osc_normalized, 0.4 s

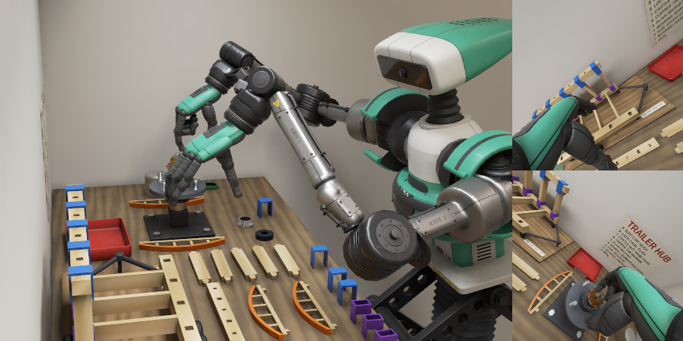R 530 -290 1069, 0 1 -100, 99 10 0, 29, tips 15 16 124, 15 77 125, 6 44 75, -10 40 67, -22 39 60. L 583 110 1095, 0 0 -100, -100 0 0, 96, tips 15 12 123, 21 -106 124, 4 -106 125, -13 -107 122, -28 -104 102. Base. Camera 819 1328 1541, -25 -92 -31, -97 25 2

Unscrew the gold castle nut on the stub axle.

[0.187, -0.104, -0.009, 0.000, -0.004, -0.334, 0.40, 0.000, 0.000, 0.000, 0.000, 0.000, 0.000, 0.000, 0.000, 0.000, 0.000, 0.000, 0.000, 0.000, 0.000, 0.000, 0.000, 0.000, 0.000, 0.000, 0.000, 0.000, -1.00, 0.000, 0.000, 0.000, 0.000, 0.000, 0.000, 0.000, 0.000, 0.000, 0.000, 0.000, 0.000, 0.000, 0.000, 0.000, 0.000, 0.000, 0.000]
